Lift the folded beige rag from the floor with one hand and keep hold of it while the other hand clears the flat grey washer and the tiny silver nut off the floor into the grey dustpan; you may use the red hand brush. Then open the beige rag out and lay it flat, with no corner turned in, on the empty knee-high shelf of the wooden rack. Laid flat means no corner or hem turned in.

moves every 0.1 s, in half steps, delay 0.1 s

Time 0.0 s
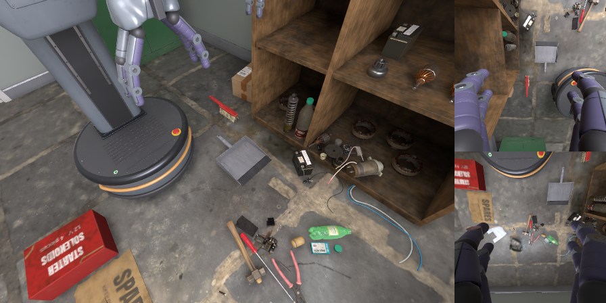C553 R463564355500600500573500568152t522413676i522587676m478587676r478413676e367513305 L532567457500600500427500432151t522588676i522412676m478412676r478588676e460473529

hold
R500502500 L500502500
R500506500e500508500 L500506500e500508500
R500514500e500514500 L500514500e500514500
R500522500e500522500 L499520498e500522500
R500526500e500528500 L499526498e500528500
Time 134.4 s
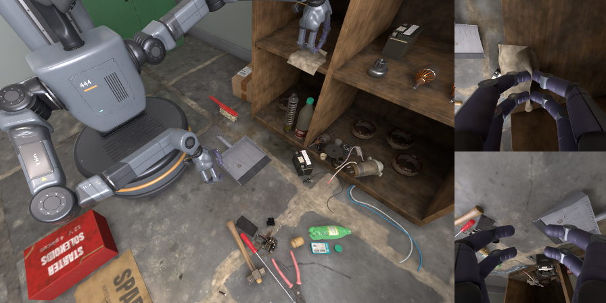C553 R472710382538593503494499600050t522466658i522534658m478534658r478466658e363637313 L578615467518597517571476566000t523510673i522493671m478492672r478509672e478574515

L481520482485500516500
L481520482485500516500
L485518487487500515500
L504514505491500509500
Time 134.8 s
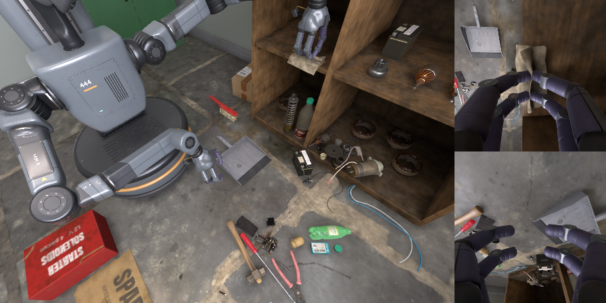C553 R472710382538593503494499600050t522466658i522534658m478534658r478466658e363637313 L573619463504600504573494568000t523510673i522493671m478492672r478509672e479576515

L524504522
L534500530
L535498532
L536498534500500500500
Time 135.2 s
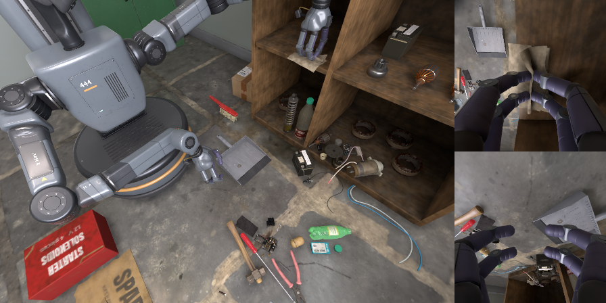C553 R472710382538593503494499600050t522466658i522534658m478534658r478466658e363637313 L577621466500600500573500568000t523510673i522493671m478492672r478509672e480575513

L535500532
L535500532
L535500532
L535498532
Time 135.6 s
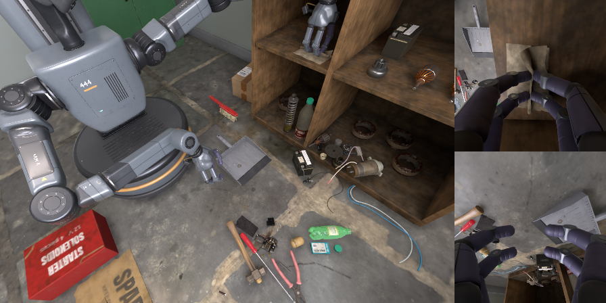C553 R472710382538593503494499600050t522466658i522534658m478534658r478466658e363637313 L584621474500600500573500568000t523510673i522493671m478492672r478509672e483571507

L535498532
L536500534
L536500534
L533498529
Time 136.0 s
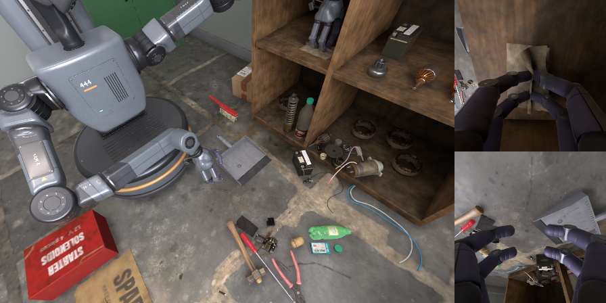C553 R472710382538593503494499600050t522466658i522534658m478534658r478466658e363637313 L592621481500600500573500568000t523510673i522494671m478492672r478509672e486569499

L529498524
L518500514
hold
hold
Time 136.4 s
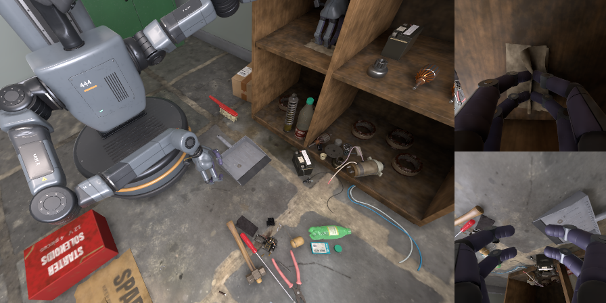C553 R472710382538593503494499600050t522466658i522534658m478534658r478466658e363637313 L598621486500600500573500568000t523510673i522493671m478492672r478509672e491570489

hold
hold
hold
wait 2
L497498499
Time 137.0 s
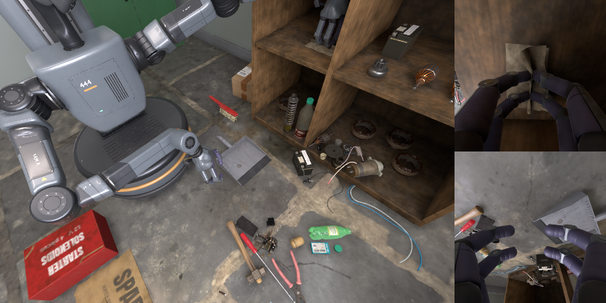C553 R472710382538593503494499600050t522466658i522534658m478534658r478466658e363637313 L598621486500600500573500568000t523510673i522494671m478492672r478509672e491569489

L488500492
L478500481
L472500473
L468500469
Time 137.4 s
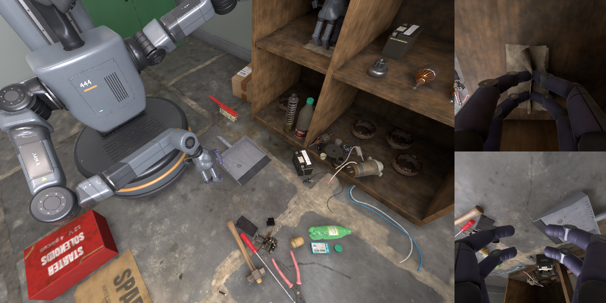C553 R472710382538593503494499600050t522466658i522534658m478534658r478466658e363637313 L595621484500600500573500568000t523510673i522494671m478492672r478509672e488569494

L466500470e481498540
L466500470
L466500470
L467500471
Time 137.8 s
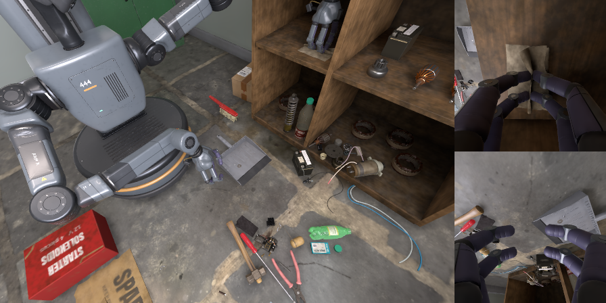C553 R472710382538593503494499600050t522466658i522534658m478534658r478466658e363637313 L588621476501600500573499568000t523510673i522494671m478492672r478509672e484569504

L478494481
L493490494
L504490505
L512490512
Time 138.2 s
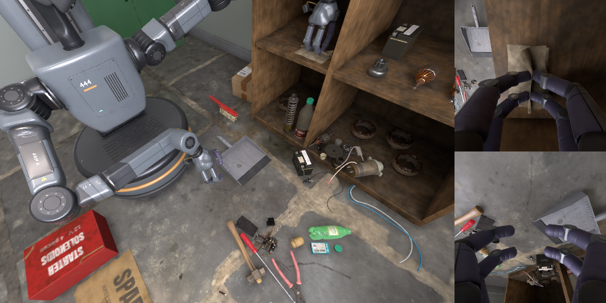C553 R472710382538593503494499600050t522466658i522534658m478534658r478466658e363637313 L584620473500600500573500568000t523510673i522494671m478492672r478509672e482570508

L519494518
L523498520
L524500522
L524500522
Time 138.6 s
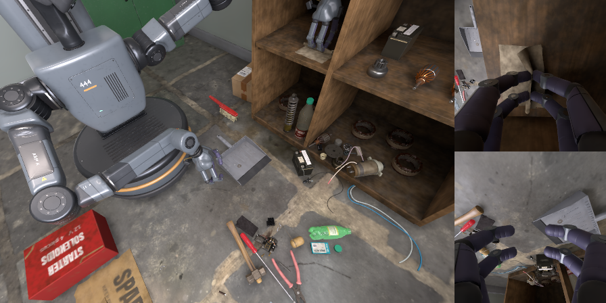C553 R472710382538593503494499600050t522466658i522534658m478534658r478466658e363637313 L588619477500600500573500568000t523510673i522494671m478492672r478509672e484568503

L524498522
L524500522
L524502522
L524504522502500499500
